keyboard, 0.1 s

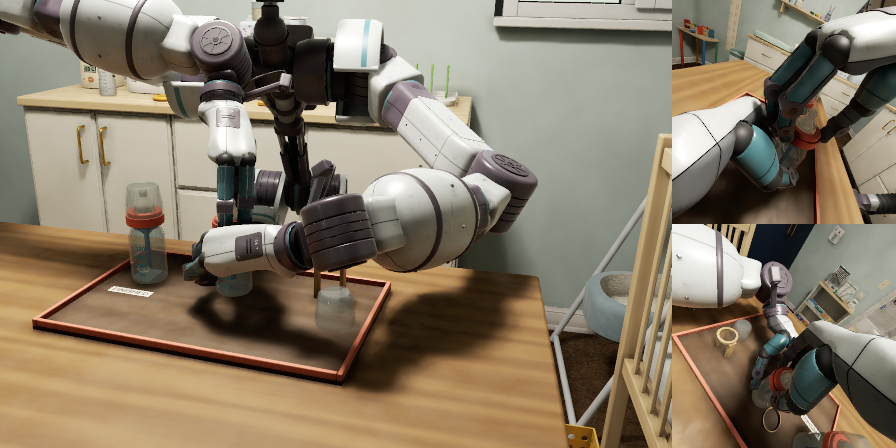R -142 310 903, -3 100 -1, 14 0 -99, 47, tips 22 22 153, 31 87 154, 6 91 155. L -150 383 896, -20 58 79, 97 1 24, 48, tips 22 -21 153, 30 -89 154, 5 -89 154. Camera 436, 1 33 94, 100 -2 0

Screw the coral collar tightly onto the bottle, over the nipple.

R> d1 e5 x15 L> x14
